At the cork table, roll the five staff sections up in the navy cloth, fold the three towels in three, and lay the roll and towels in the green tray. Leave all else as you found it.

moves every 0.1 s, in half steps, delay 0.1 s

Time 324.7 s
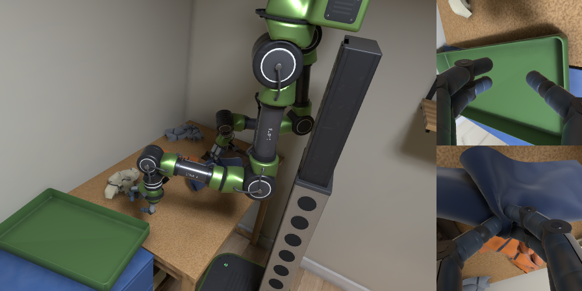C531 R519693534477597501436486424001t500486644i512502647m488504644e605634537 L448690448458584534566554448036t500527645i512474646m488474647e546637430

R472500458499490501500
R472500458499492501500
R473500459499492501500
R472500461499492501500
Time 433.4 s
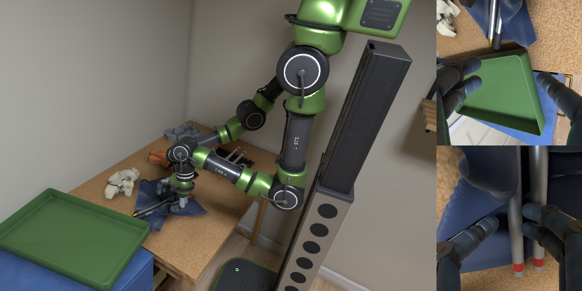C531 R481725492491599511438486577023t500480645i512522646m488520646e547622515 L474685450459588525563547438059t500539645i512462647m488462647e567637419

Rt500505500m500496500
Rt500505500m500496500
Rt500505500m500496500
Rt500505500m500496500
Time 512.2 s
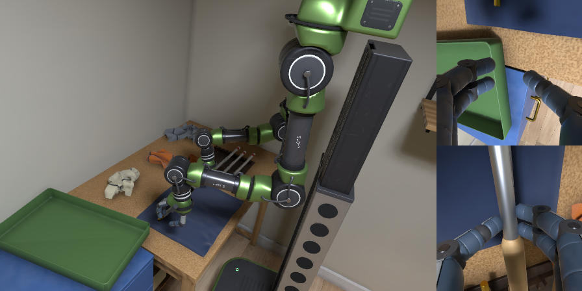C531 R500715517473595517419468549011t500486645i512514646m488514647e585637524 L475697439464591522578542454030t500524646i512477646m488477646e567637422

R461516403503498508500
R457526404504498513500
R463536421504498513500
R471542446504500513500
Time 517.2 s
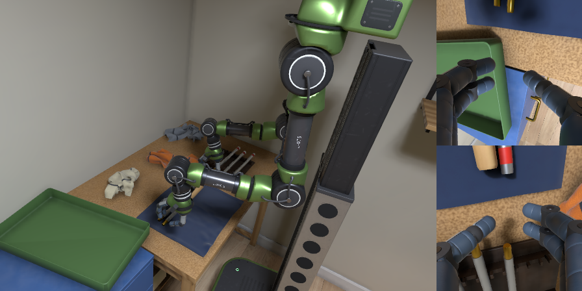C531 R514713542482598510417479551029t500476645i512523647m488522647e592637527 L475697439464591522578542454030t500524646i512477646m488477646e567637422

R561500603499500493500
R564502603500502494500
R567504603500502494500
R567508600
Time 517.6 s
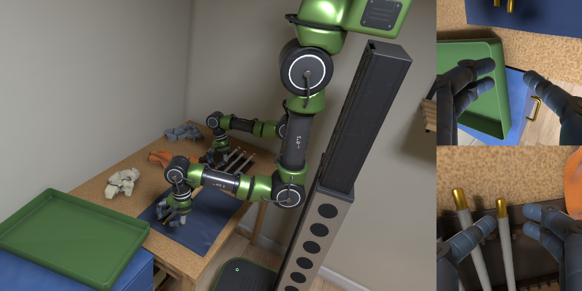C531 R523713557485599508416483552029t500476645i512523647m488522647e593638527 L475697439464591522578542454030t500524646i512477646m488477646e567637422

R567510594500500494500
R561510586500500494500
R554512576499500493500
R543522559
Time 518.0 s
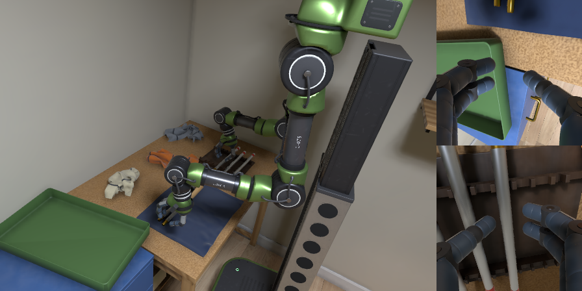C531 R534715573488599507416486552029t500476645i512523647m488522647e593637528 L475697439464591522578542454030t500524646i512477646m488477646e567637422

R531536542499500496500
R521540527499500496500
R513534515
R507522507
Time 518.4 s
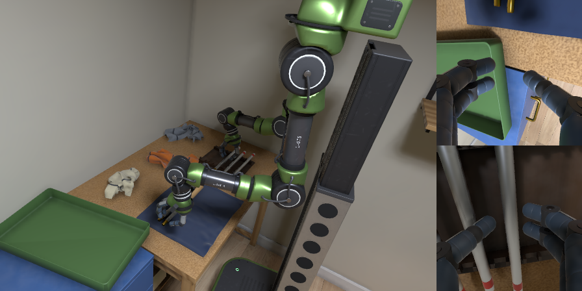C531 R540721582490599505416489552029t500476645i512523647m488522647e590637532 L475697439464591522578542454030t500524646i512477646m488477646e567637422

hold
hold
hold
hold
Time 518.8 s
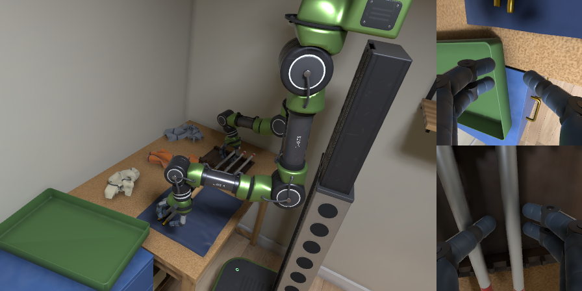C531 R541723583491599505415490552029t500476645i512523647m488522647e590637533 L475697439464591522578542454030t500524646i512477646m488477646e567637422

hold
hold
R500498497
hold
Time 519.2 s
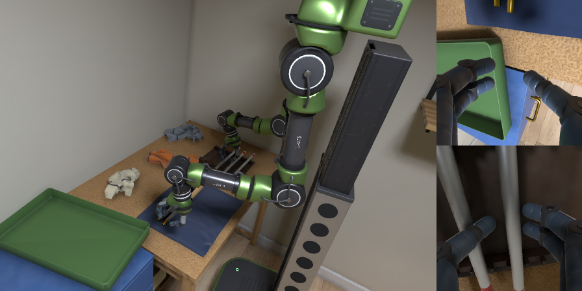C531 R541723583491599505415490552029t500476645i512523647m488522647e590637533 L475697439464591522578542454030t500524646i512477646m488477646e567637422

hold
hold
Rt500504500i500496500m500495500
R500500500i500495500m500494500
Rt500505500i500495500m500494500
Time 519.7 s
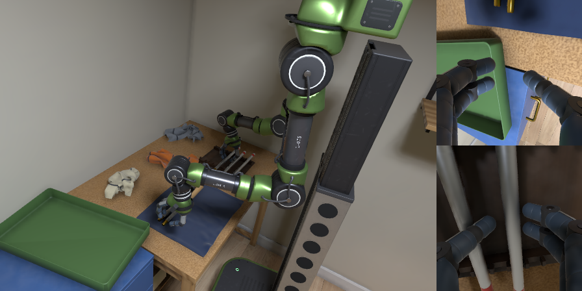C531 R541723583491599505416489552027t500477645i512522647m488521647e590637533 L475697439464591522578542454030t500524646i512477646m488477646e567637422

Rt500505500i500495500m500499499
Rt500504500i500495500
Rt500504500i500500499
Rt500505500i500500499
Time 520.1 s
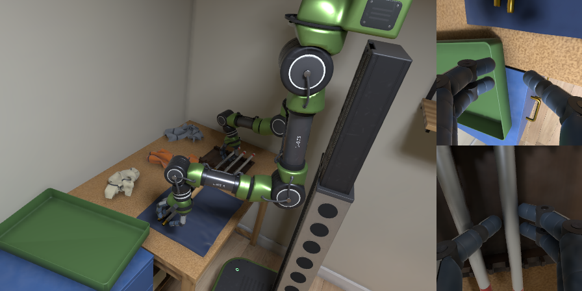C531 R540723583491599505416489552017t500484645i512517647m488518646e590637533 L475697439464591522578542454030t500524646i512477646m488477646e567637422

hold
Rt500505500
Rt500502499i500497499m500498499
Rt500506497i500493498m500493498
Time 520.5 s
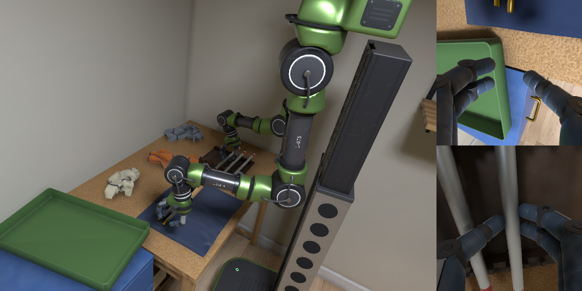C531 R540723583491599505416490552014t500487646i512518647m488519646e590637533 L475697439464591522578542454030t500524646i512477646m488477646e567637422

Rt500510495i500489497m500490497
Rt500511495
Rt500511495i500490497m500491497
hold
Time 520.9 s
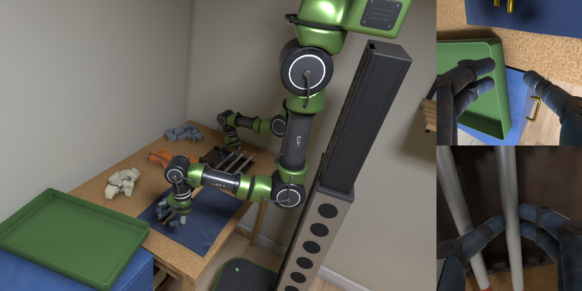C531 R540723583491599505416490552011t500488645i512517646m488517646e590637533 L475697439464591522578542454030t500524646i512477646m488477646e567637422

hold
R501488499
R501476499
R501462496501500501500
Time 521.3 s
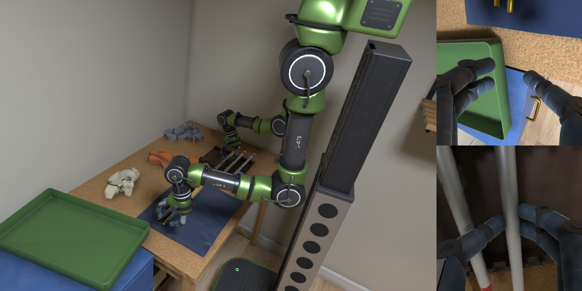C531 R540722583491599505416489552011t500488645i512517646m488517646e590637533 L475697439464591522578542454030t500524646i512477646m488477646e567637422

R497456489503500503500
R480460460504500507500
R460468432506500508500
R451482413506500508500
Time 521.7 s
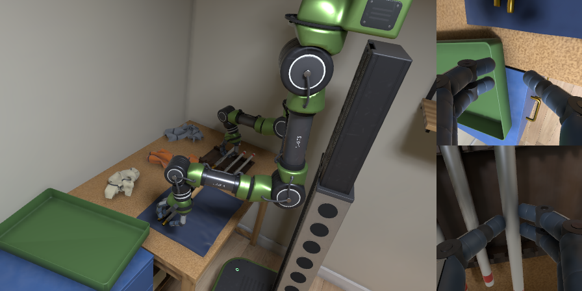C531 R538715579489599507416486552011t500488645i512517646m488517646e592637530 L475697439464591522578542454030t500524646i512477646m488477646e567637422

R451490407504500510500
R456498405503498508500
R456500405503498508500
R457502404503498508500
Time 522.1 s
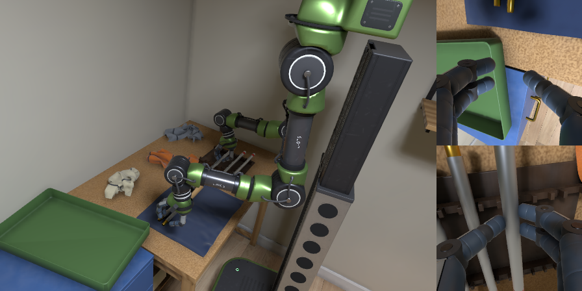C531 R530714564484598510416481551011t500488645i512517646m488517646e597638526 L475697439464591522578542454030t500524646i512477646m488477646e567637422

R459500405
R459500405501500507500
R459502405501500507500
R459502403501500507500
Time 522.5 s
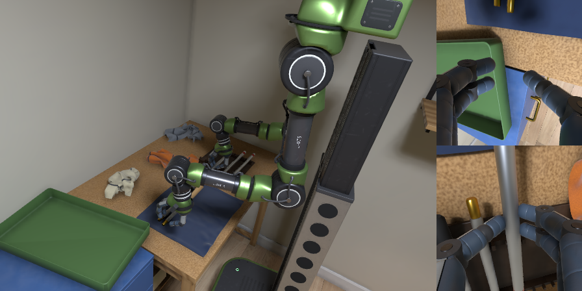C531 R522714548481597513417477550011t500488645i512517646m488517646e599638525 L475697439464591522578542454030t500524646i512477646m488477646e567637422

R459504403501500507500
R460504404501500507500
R460504404501498507500
R459502405501498507500
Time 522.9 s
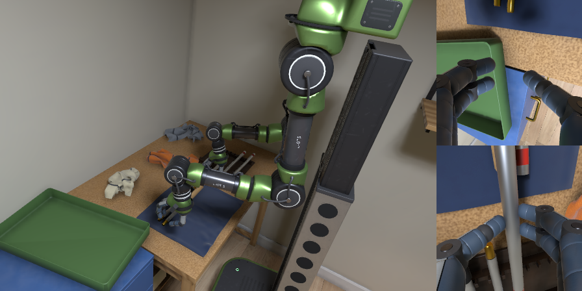C531 R515715531477596515418473550011t500488645i512517646m488517646e598638526 L475697439464591522578542454030t500524646i512477646m488477646e567637422

R460504407503498506500
R459504408503500506500
R460506410501500507500
R460506410501500507500
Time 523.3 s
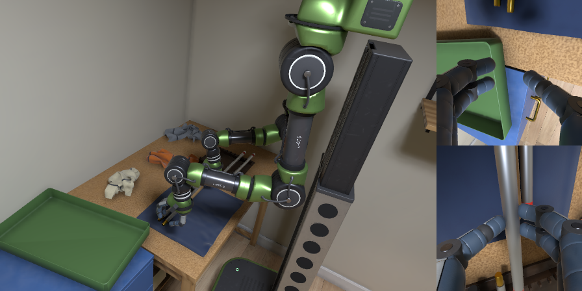C531 R507715515474595517418469549011t500488645i512517646m488517646e592637525 L475697439464591522578542454030t500524646i512477646m488477646e567637422

R461508411501498507500
R456516408504498510500
R456526408506500511500
R463536427507500513500i500489496
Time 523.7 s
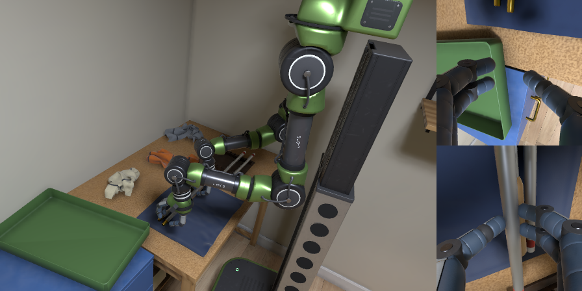C531 R500718500469593519420464548011t500488645i512517646m488517646e584637522 L475697439464591522578542454030t500524646i512477646m488477646e567637422

R473542451506500511500
R486540477
R494532492
R499518499
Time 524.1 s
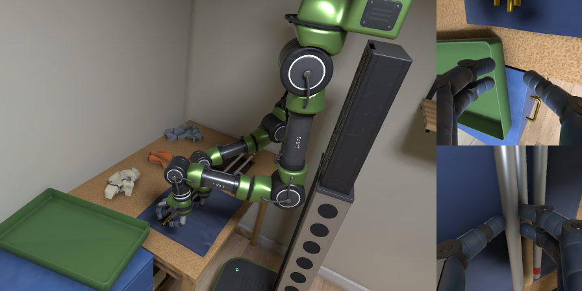C531 R494725491464591522422458546011t500488645i512517646m488517646e575635517 L475697439464591522578542454030t500524646i512477646m488477646e567637422

hold
R501502501
R501500501499500501500
hold
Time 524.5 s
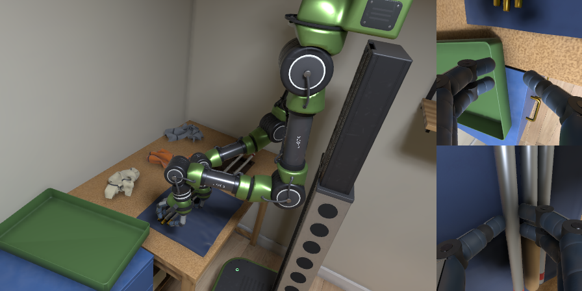C531 R494726492464591522422458546011t500488645i512517646m488517646e574634517 L475697439464591522578542454030t500524646i512477646m488477646e567637422

hold
hold
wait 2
R504498501
hold
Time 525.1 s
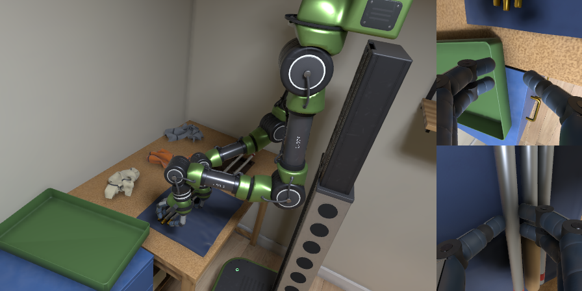C531 R494727492464591522422458547011t500488645i512517646m488517646e575634517 L475697439464591522578542454030t500524646i512477646m488477646e567637422

hold
hold
hold
Rt500506498i500494498m500495499
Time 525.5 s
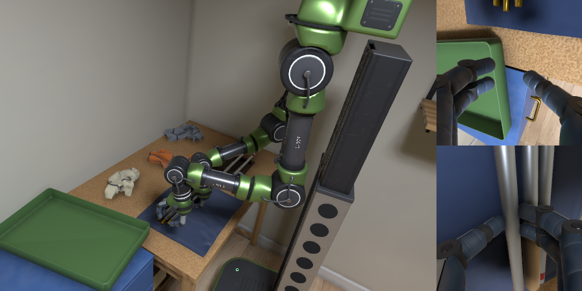C531 R495726492464591522422458547011t500488645i512517646m488517646e575635517 L475697439464591522578542454030t500524646i512477646m488477646e567637422

R501498501t500501500i500499500m500499500
Rt500499500i500501500m500501500
Rt500498500i500503500m500503500
Rt500498500
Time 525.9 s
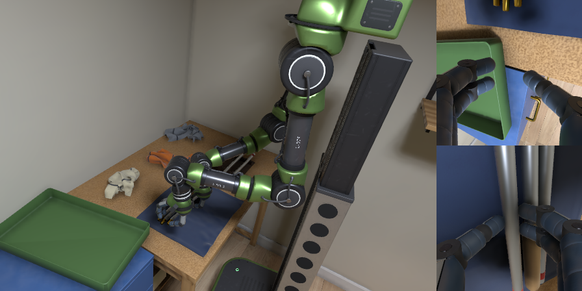C531 R494726492464591522422458547014t500486645i512518647m488518646e575635517 L475697439464591522578542454030t500524646i512477646m488477646e567637422

hold
Ri500499500m500502500
hold
R503498500t500499500
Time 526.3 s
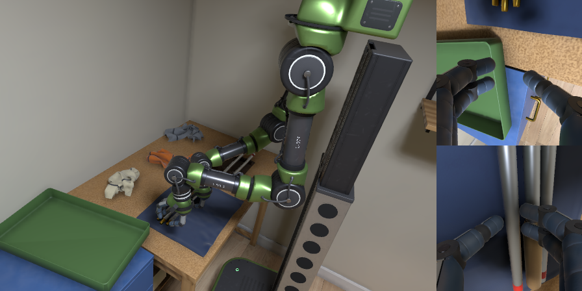C531 R494726492464591522422458547018t500485645i512519646m488520646e575635517 L475697439464591522578542454030t500524646i512477646m488477646e567637422

R503496500t500496500m500499500
R503494500t500496500m500498500
Rt500496500i500501500
R501496501m500499501
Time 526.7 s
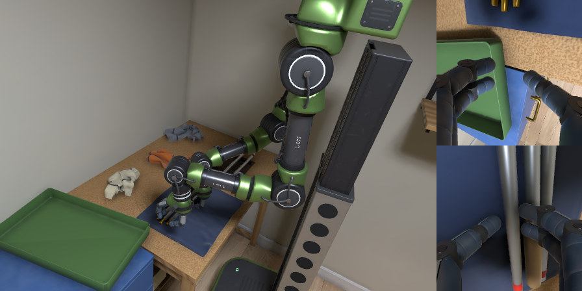C531 R495726492464591522422458547020t500482645i512518646m488520646e575635517 L475697439464591522578542454030t500524646i512477646m488477646e567637422

hold
hold
R504488501t500496500i500503500m500503500
R507476504
R513466513499500499500i500503500
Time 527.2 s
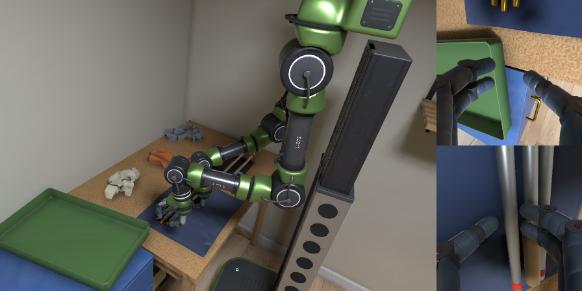C531 R495724492464591522422458547026t500477645i512521646m488521647e577635518 L475697439464591522578542454030t500524646i512477646m488477646e567637422

R520460523499500496500t500499500
R530464541497500494500m500501500
R538468555494500492500
R547476572494500489500
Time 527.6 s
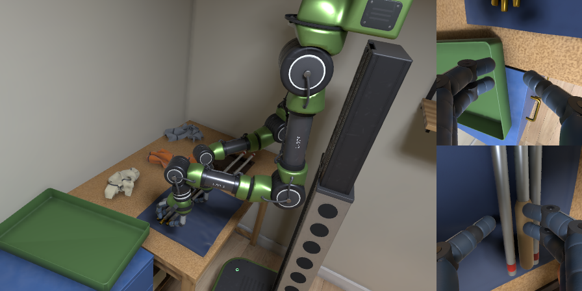C531 R498719496466592520421460547029t500476645i512523646m488522647e581636520 L475697439464591522578542454030t500524646i512477646m488477646e567637422

R551478582494500489500
R554482593494502489500
R558484600494502489500
R563486604494502489500
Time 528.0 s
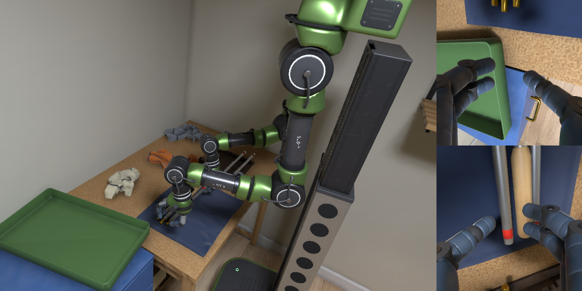C531 R507715511472595516419468549029t500476645i512523646m488522647e590637524 L475697439464591522578542454030t500524646i512477646m488477646e567637422

R567488606494500489500
R567492606494500489500
R567494603494500489500
R566496599497502489500
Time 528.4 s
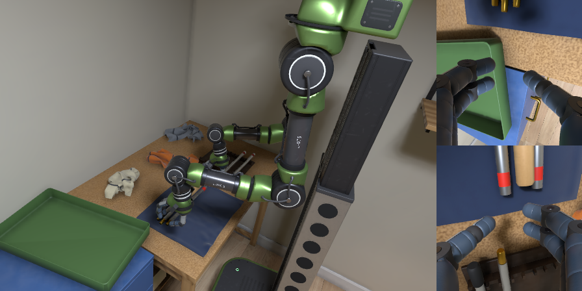C531 R519713531479597511417476550029t500476645i512523646m488523647e600638525 L475697439464591522578542454030t500524646i512477646m488477646e567637422

R568498593497502489500
R574498587497502492500
R582500582499500493500
R591502576500500494500
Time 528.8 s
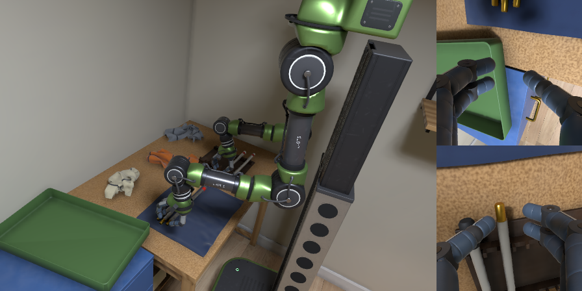C531 R532713546484598508416482552029t500476645i512523646m488523647e605637523 L475697439464591522578542454030t500524646i512477646m488477646e567637422

R597504573500500494500
R599506570500502494500
R598508566500502494500
R589510560500502494500
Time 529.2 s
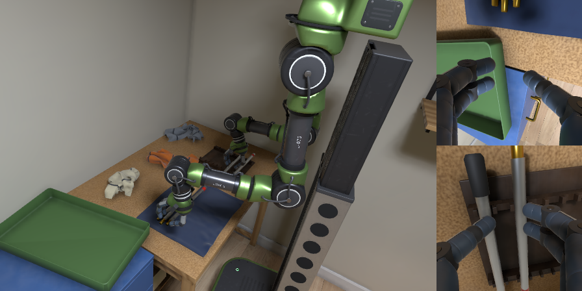C531 R546714557486599507416485552029t500476645i512523646m488523647e609637518 L476697439464591522578542454030t500524646i512477646m488477646e567637422

R575514555500500494500
R557526545500500494500
R540540537499500493500
R523542525
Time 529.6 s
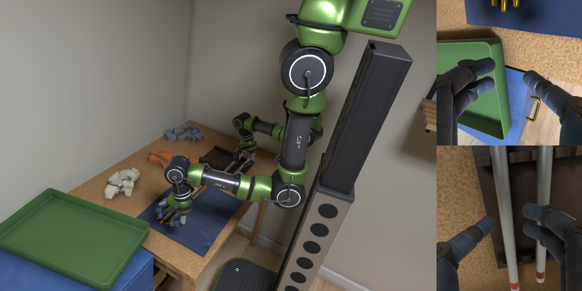C531 R559718567490599506416488553029t500476645i512523646m488523647e609636514 L476697439464591522578542454030t500524646i512477646m488477646e567637422

R513536515
R506522508
hold
hold
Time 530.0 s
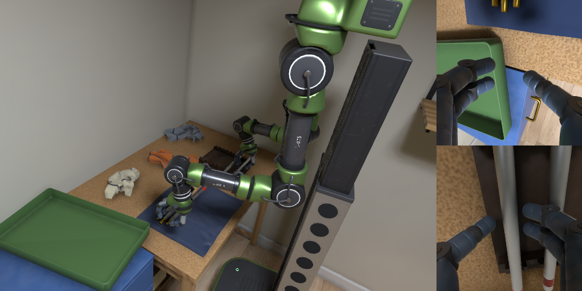C531 R560722569491599505416490553029t500476645i512523646m488523647e607637516 L475697439464591522578542454030t500524646i512477646m488477646e567637422

hold
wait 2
Rt500505500i500495500m500495500
hold
Rt500505500i500495500m500495500
